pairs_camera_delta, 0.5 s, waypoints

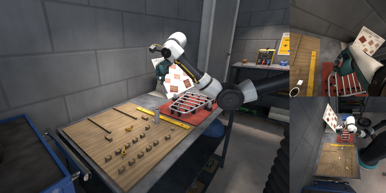R 83 -80 790, -2 94 34, -32 -33 89, 10, tips 14 30 124, 15 65 125, 6 45 62, -10 43 56, -22 42 51. Base. Camera 393, -2 -93 -36

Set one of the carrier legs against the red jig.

position x=+80 y=-20 z=+108 rotation rx=-10.4 ry=-33.5 rz=+3.0 grip=-10 thumb thumb_x=+1 thumb_y=+12 thumb_z=-4 index index_x=+2 index_y=-13 index_z=-3 middle middle_x=+0 middle_y=-1 middle_z=+1 ring ring_x=+0 ring_y=+0 ring_z=+0 little little_x=+0 little_y=+0 little_z=+0 | base forward=+0 left=+0 turn_left=+0.0
